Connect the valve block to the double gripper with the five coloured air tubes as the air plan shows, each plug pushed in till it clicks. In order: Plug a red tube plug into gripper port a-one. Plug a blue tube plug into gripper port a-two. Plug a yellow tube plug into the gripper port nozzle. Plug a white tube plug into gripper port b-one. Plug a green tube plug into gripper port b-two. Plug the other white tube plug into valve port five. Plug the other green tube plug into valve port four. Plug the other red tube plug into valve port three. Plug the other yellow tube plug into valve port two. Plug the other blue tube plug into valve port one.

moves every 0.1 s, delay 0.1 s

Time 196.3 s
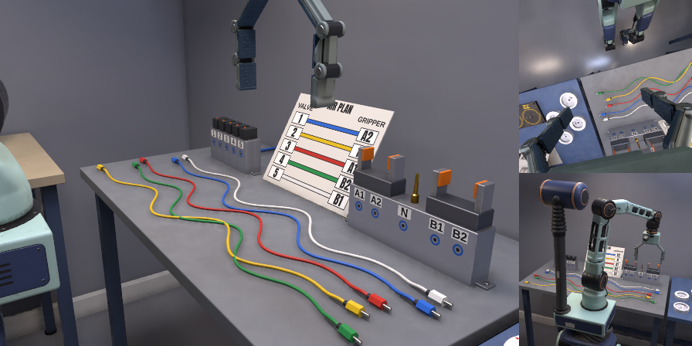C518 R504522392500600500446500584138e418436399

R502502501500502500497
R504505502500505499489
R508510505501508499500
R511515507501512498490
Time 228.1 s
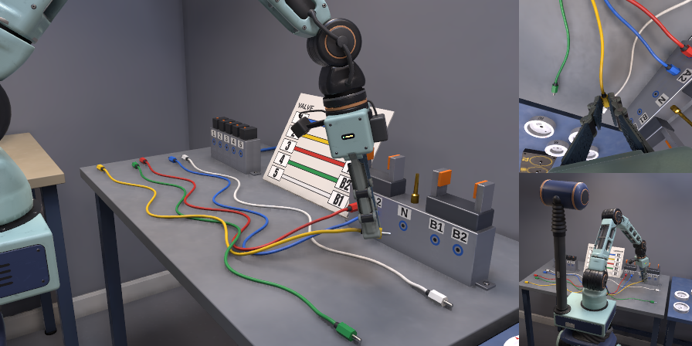C518 R543577428525597495520500598016e456455426

R510499520500482500500
R510500520501482500500
R509502519501482500500
R508504518501481500500
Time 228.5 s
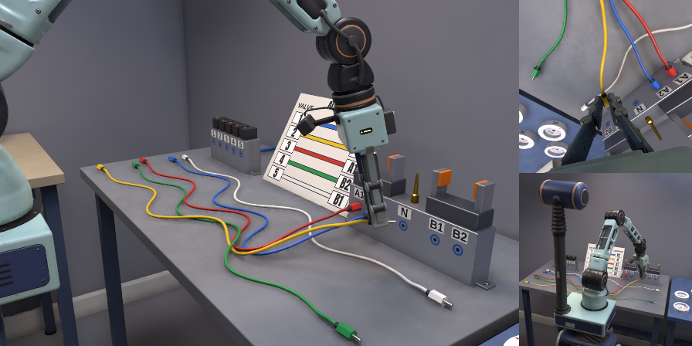C518 R547577436525597502492500600016e460457423

R507506516500481500500
R506507513501481499500
R504510511501482500500
R504512509501483500500
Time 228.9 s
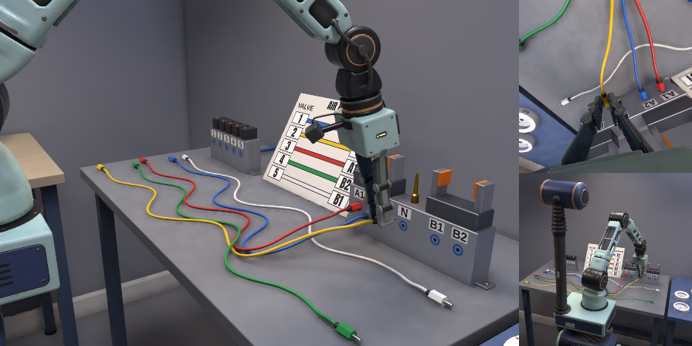C518 R550580442524597509465500594016e465460419

R506514510500484500500
R508515510500486500500
R509511510500492500500
R508508507500497500500
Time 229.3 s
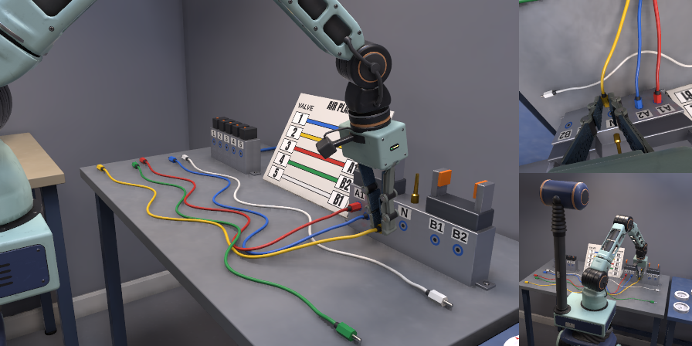C518 R553586447521597513448500585016e471466418

R505504504
R502501501
hold
hold
